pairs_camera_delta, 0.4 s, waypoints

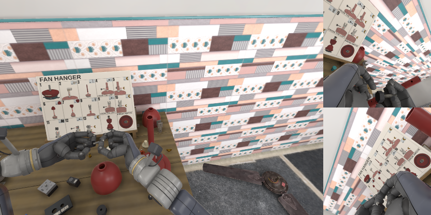R -191 101 445, -99 -14 -5, 3 -52 86, 0, tips 18 36 106, 19 53 108, 7 45 63, -10 42 56, -22 42 51. L -207 118 451, 99 13 7, 1 44 -90, 16, tips 17 -25 106, 17 -69 107, 6 -43 75, -10 -40 66, -21 -39 60. Base. Head 0 36. Camera 1378, 0 -81 -59

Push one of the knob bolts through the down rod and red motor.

R: position x=+0 y=+0 z=+0 grip=+1 thumb thumb_x=+0 thumb_y=+6 thumb_z=-2 index index_x=+1 index_y=-5 index_z=-3 middle middle_x=+0 middle_y=-1 middle_z=+0 ring ring_x=+0 ring_y=+0 ring_z=+0 little little_x=+1 little_y=+0 little_z=+1 | L: position x=+6 y=-2 z=-1 rotation rx=+0.0 ry=+0.0 rz=-0.1 grip=+1 thumb thumb_x=+0 thumb_y=+0 thumb_z=-1 index index_x=+0 index_y=+0 index_z=+0 middle middle_x=+0 middle_y=+0 middle_z=-1 ring ring_x=+0 ring_y=+0 ring_z=+0 little little_x=+0 little_y=+0 little_z=+0 | base forward=+0 left=+0 turn_left=+0.0
